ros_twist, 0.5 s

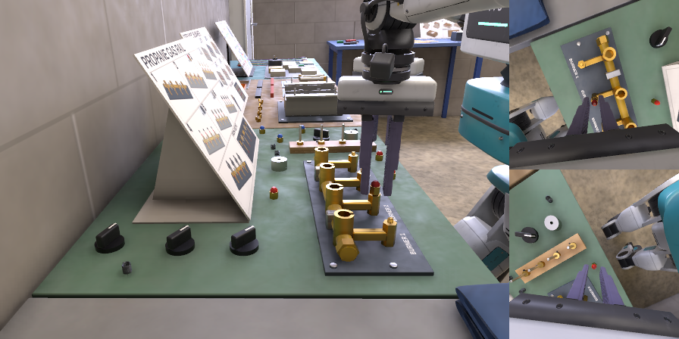R 303 -72 52, 0 0 -100, -80 60 0, 28. L 374 184 55, 0 0 -100, 98 -18 0, 22. Base. Camera 531 757 316, 5 -93 -37, -100 -4 -3

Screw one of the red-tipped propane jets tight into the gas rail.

right_twist: {linear: {x: 0.000, y: 0.000, z: 0.000}, angular: {x: 0.00, y: 0.00, z: 0.00}}
right_gripper: {position: 0.027}
left_twist: {linear: {x: 0.000, y: 0.001, z: 0.001}, angular: {x: 0.00, y: -0.01, z: 2.19}}
left_gripper: {position: 0.022}
cmd_vel: {linear: {x: 0.000, y: 0.000}, angular: {z: 0.000}}
